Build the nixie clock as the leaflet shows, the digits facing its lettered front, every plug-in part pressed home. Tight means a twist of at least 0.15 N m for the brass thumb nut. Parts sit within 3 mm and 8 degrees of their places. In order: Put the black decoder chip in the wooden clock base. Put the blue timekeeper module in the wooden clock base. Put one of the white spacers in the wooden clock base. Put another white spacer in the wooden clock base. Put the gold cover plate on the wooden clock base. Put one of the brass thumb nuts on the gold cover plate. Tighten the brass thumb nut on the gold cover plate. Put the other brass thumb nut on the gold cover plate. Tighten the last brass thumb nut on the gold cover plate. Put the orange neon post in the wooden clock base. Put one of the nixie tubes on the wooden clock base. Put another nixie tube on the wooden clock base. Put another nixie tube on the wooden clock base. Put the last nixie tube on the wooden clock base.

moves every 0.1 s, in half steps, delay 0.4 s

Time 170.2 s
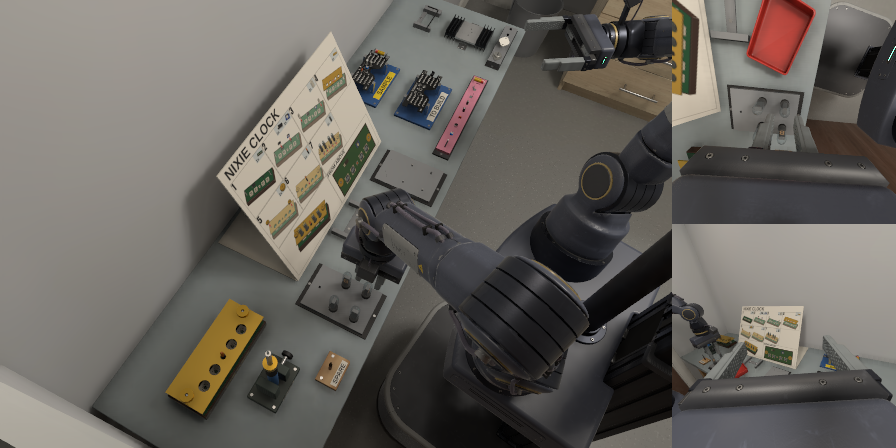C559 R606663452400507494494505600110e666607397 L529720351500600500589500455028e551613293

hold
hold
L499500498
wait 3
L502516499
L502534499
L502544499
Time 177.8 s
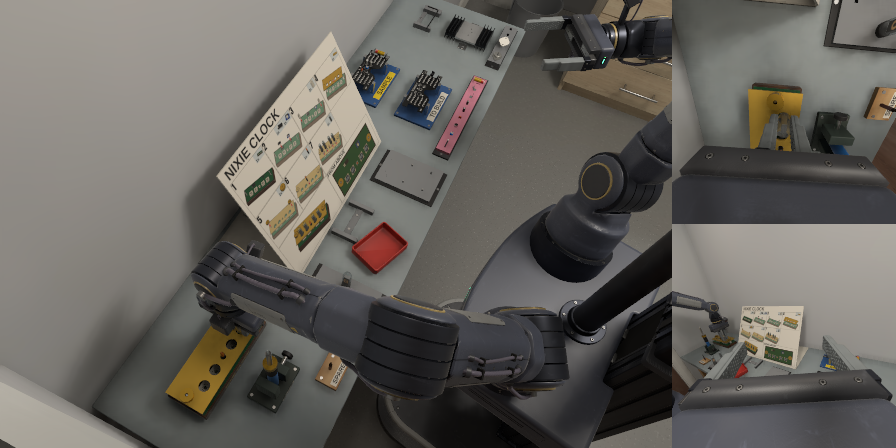C559 R606663452400507494494505600110e666607397 L469727329500600500589500454017e527630291

L502516499
hold
hold
L502510499
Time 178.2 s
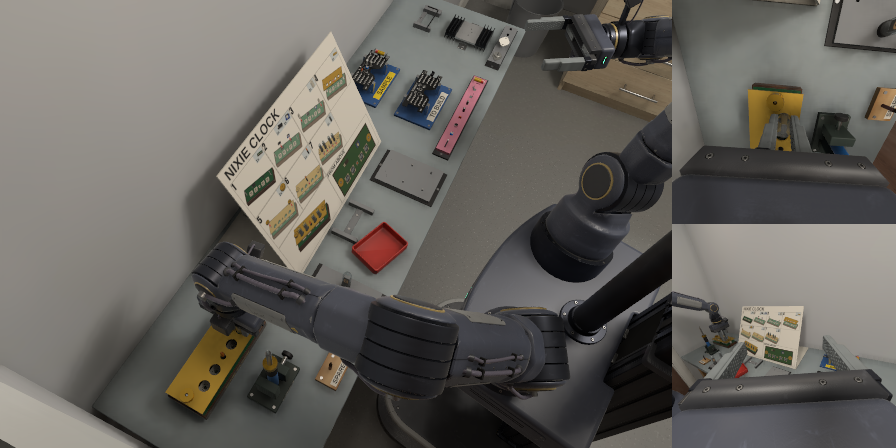C559 R606663452400507494494505600110e666607397 L469727329500600500589500454017e526630291

L502506499
L502500499
L502496499
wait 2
L502494499500500500511
hold
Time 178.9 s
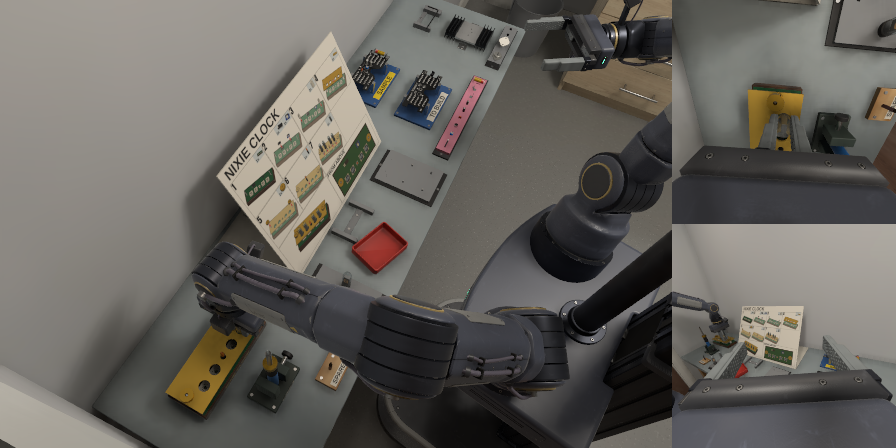C559 R605663452400507494494505600110e666607397 L469727329500600500589500454017e527630291

hold
hold
hold
hold
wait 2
